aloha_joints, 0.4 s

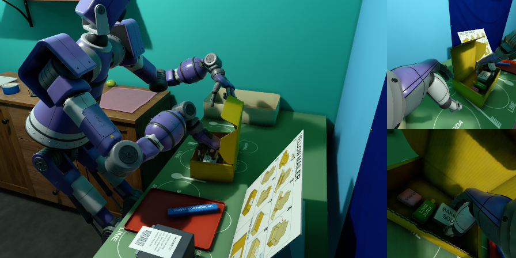R joints 70 19 -67 105 16 -90 66, 483 13 802, -6 0 -100, 100 3 -6, 46, tips 15 16 124, 24 77 125, 6 78 125, -10 42 57. L joints 38 43 10 100 88 -81 -14, 474 274 920, -10 -52 -85, -87 46 -18, 70, tips 15 -4 124, 24 -89 126, 7 -90 125, -10 -40 66. Torso joints 413. Base. Camera 679 -955 1461, -23 85 -47, 97 25 -2
[0.667, 0.753, 0.176, 1.738, 1.543, -1.408, -0.248, 0.73, 0.015, -0.004, 0.124, 0.024, -0.089, 0.126, 0.007, -0.090, 0.125, -0.010, -0.040, 0.066, 1.217, 0.332, -1.169, 1.839, 0.272, -1.572, 1.156, 0.48, 0.015, 0.016, 0.124, 0.024, 0.077, 0.125, 0.006, 0.078, 0.125, -0.010, 0.042, 0.057, 0.413, 0.000, 0.000, 0.000]

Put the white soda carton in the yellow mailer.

[0.667, 0.753, 0.177, 1.738, 1.544, -1.408, -0.248, 0.73, 0.015, -0.004, 0.124, 0.024, -0.090, 0.126, 0.007, -0.090, 0.125, -0.010, -0.040, 0.066, 1.192, 0.337, -1.189, 1.803, 0.243, -1.515, 1.164, 0.33, 0.015, 0.024, 0.124, 0.024, 0.074, 0.125, 0.006, 0.074, 0.125, -0.010, 0.043, 0.056, 0.412, 0.000, 0.000, 0.000]
